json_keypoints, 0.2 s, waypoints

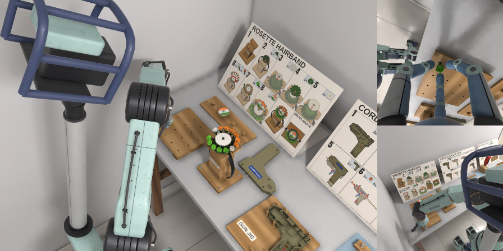R 299 398 848, 0 -1 -100, 100 -8 0, 27, tips 0 -21 146, 19 11 146, -18 11 146. Base. Camera -145 -451 1959, 36 53 -76, 83 -56 0
{"arm": {"points": [298.9, 399.5, 967.9, 275.3, 400.2, 848.0, 321.8, 396.5, 847.9], "thumb": [0.0, -21.2, 146.4], "index": [18.7, 10.9, 146.4], "middle": [-18.1, 10.7, 146.3]}, "base": [0.0, 0.0, 0.000]}

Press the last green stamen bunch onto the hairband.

{"arm": {"points": [298.8, 399.4, 968.0, 279.5, 399.8, 848.1, 317.6, 396.8, 848.0], "thumb": [0.0, -17.2, 146.4], "index": [14.7, 8.9, 146.4], "middle": [-14.1, 8.7, 146.3]}}
